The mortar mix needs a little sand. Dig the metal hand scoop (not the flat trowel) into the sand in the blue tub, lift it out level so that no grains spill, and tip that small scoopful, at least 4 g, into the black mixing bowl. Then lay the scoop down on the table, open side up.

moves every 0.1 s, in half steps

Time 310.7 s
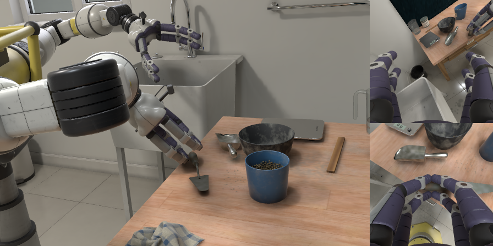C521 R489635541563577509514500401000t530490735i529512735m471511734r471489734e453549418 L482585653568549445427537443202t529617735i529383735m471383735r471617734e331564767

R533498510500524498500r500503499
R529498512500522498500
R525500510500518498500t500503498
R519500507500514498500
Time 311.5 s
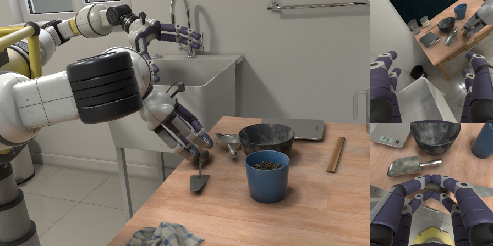C521 R497635543564576496494500400000t530489735i529511735m471511734r471489734e457549431 L482585653568549445427537443202t529617735i529383735m471383735r471617734e331564767

hold
hold
hold
R488476501t500499499i500500499m500500499r500500499
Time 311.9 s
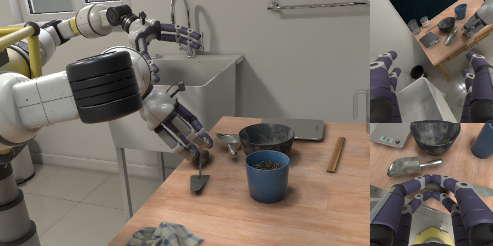C521 R498635543564577496494500400000t530489735i529511735m471512734r471489734e457549431 L482585653568549445427537443202t529617735i529383735m471383735r471617734e331564767

R474450502t500484501i500515501m500514501r500485501
R462426503t500466501i500534501m500532501r500468501
R458420503t500467500i500538500m500536500r500463500
R458412503t500476499e486440507
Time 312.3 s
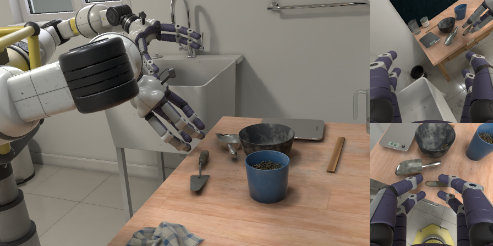C521 R491622543565576497494500400056t530458735i529540735m471539735r471462735e455542431 L482585653568549445427537443202t529617735i529383735m471383735r471617734e331564767

R456412503t500490499i500512499
R460418503i500503500m500504500r500496500
R466432503
R480460502t500501500
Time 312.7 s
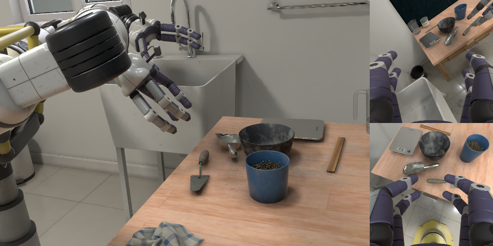C521 R482605544565576497494500400077t530448734i529551735m471550735r471449734e452531431 L482585653568549445427537443202t529617735i529383735m471383735r471617734e331564767

hold
R502502500i500499500
hold
hold
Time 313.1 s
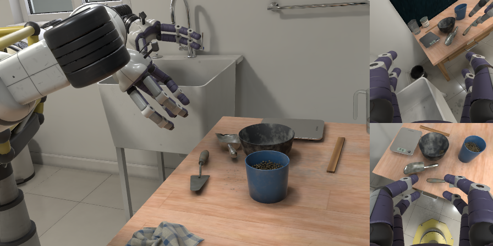C521 R482604544564577496494500400076t530449734i529551735m471550735r471449734e452530432 L482585653568549445427537443202t529617735i529383735m471383735r471617734e331564767

hold
R500500500
hold
hold
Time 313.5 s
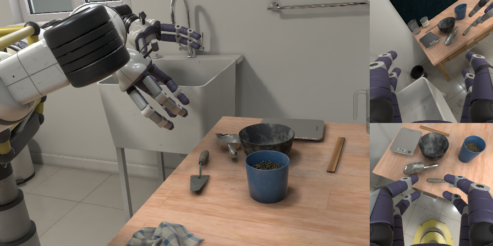C521 R481604544564577496494500400076t530449734i529551735m471550735r471449734e452530432 L482585653568549445427537443202t529617735i529383735m471383735r471617734e331564767

hold
hold
hold
hold
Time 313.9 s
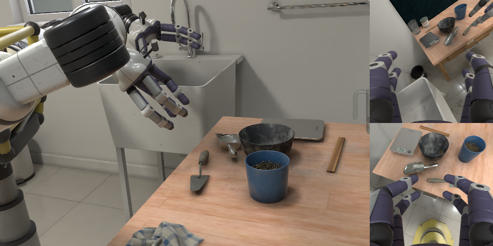C521 R481604544564577496494500400076t530449734i529551735m471550735r471449734e452530432 L482585653568549445427537443202t529617735i529383735m471383735r471617734e331564767

done
